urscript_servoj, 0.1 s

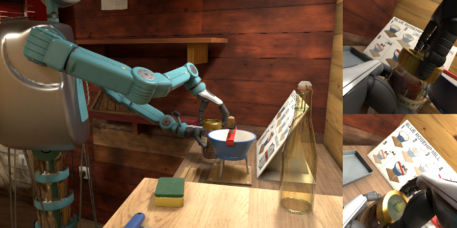R joints 69 7 -65 64 24 -80 65, 630 -62 162, -1 0 -100, 97 -24 -1, 71, tips 16 2 125, 21 89 125, 4 88 125. L joints 51 2 -72 41 84 9 44, 630 -69 77, 26 -90 -34, -96 -28 0, 74, tips 16 -3 125, 21 -91 126, 4 -93 126. Torso joints 363. Base. Camera 219 -1248 462, 20 96 -21, 98 -20 -1
servoj([1.2048, 0.1149, -1.1337, 1.1200, 0.4260, -1.3981, 1.1322]) # right
rq_move(66) # right
set_thumb([0.016, 0.002, 0.125]) # right
set_index([0.021, 0.089, 0.125]) # right
set_middle([0.004, 0.088, 0.125]) # right
servoj([0.8847, 0.0417, -1.2548, 0.7177, 1.4627, 0.1553, 0.7727]) # left
rq_move(58) # left
set_thumb([0.016, -0.003, 0.125]) # left
set_index([0.021, -0.091, 0.126]) # left
set_middle([0.004, -0.093, 0.126]) # left
set_torso([0.363])
set_base([0.000, 0.000, 0.0000])

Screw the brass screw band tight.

servoj([1.2233, 0.0030, -1.1137, 0.9735, 0.3344, -1.5240, 1.3508]) # right
rq_move(69) # right
set_thumb([0.016, 0.003, 0.125]) # right
set_index([0.021, 0.090, 0.125]) # right
set_middle([0.004, 0.090, 0.125]) # right
servoj([0.8842, 0.0394, -1.2557, 0.7148, 1.4617, 0.1579, 0.7740]) # left
rq_move(99) # left
set_thumb([0.016, -0.034, 0.122]) # left
set_index([0.021, -0.071, 0.125]) # left
set_middle([0.004, -0.081, 0.125]) # left
set_base([0.000, 0.000, 0.0001])
